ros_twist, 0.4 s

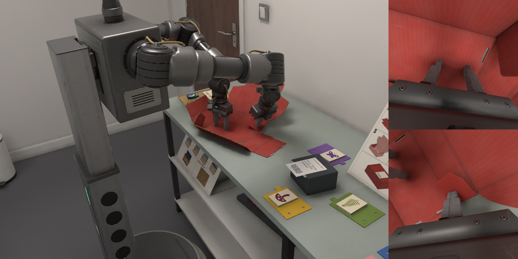R 599 -32 35, 2 42 -91, 100 -3 0, 0. L 476 82 15, 0 0 -100, -28 96 0, 50. Base. Camera -273 -1158 809, 39 78 -48, 87 -48 -8

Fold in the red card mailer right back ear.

right_twist: {linear: {x: 0.041, y: -0.086, z: 0.109}, angular: {x: 0.00, y: 0.00, z: 0.02}}
right_gripper: {position: 0.000}
left_twist: {linear: {x: 0.000, y: 0.000, z: 0.000}, angular: {x: 0.00, y: 0.00, z: 0.00}}
left_gripper: {position: 0.050}
cmd_vel: {linear: {x: 0.000, y: 0.000}, angular: {z: 0.000}}
